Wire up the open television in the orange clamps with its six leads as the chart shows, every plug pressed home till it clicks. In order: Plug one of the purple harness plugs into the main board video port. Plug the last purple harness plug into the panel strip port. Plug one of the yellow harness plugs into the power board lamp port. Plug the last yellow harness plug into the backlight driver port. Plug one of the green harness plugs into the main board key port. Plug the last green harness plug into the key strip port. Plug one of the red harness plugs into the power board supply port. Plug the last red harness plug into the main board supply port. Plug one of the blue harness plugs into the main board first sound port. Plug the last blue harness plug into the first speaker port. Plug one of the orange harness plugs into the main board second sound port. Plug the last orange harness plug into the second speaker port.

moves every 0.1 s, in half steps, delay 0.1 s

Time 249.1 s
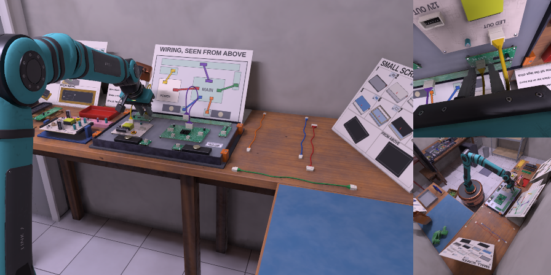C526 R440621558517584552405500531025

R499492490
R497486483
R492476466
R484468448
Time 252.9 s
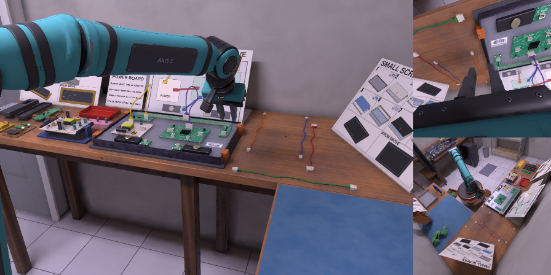C526 R514595485516587547406500533025

R605496506501518499500
R644500511501528499500
R648502516501532499500
R647500517501534499500
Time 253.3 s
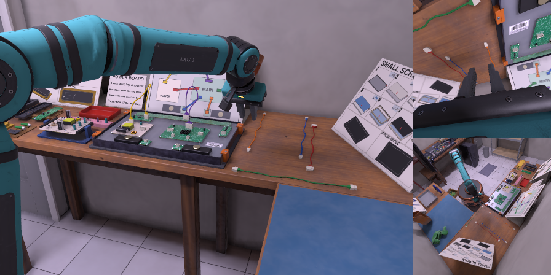C526 R536596487523586545411499546025

R648498519503534497500
R648500519503534497500
R644500517501534496500
R629502507501538496500
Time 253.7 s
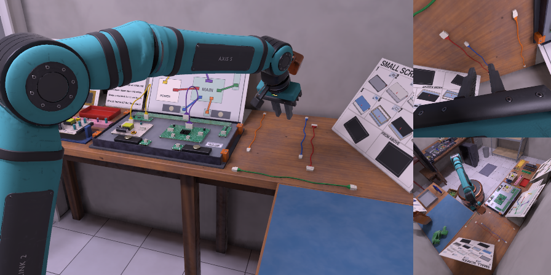C526 R559596490531586541421499562025

R610506492501544496500
R575510468503552494500
R545516446503560494500
R517518426501568493500
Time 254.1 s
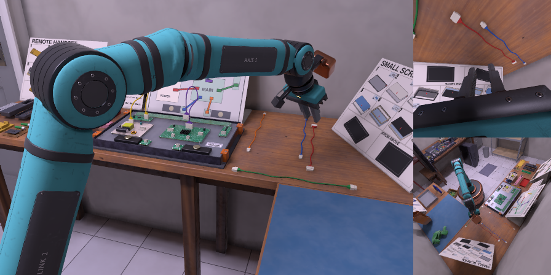C526 R579599486545585529446499584025

R503522415500572494500
R494522409500574494500
R493524408499574496500
R494526409499572496500
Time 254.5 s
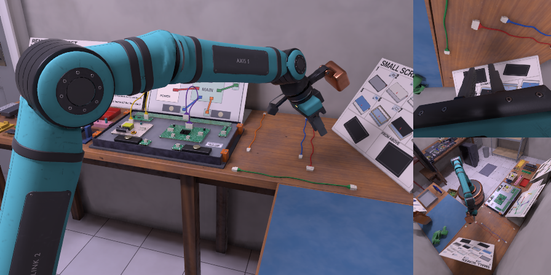C526 R579603471555583507488499599025

R499530414497566494500
R511536424497556492500
R526542435496542487500
R540548452494526486500
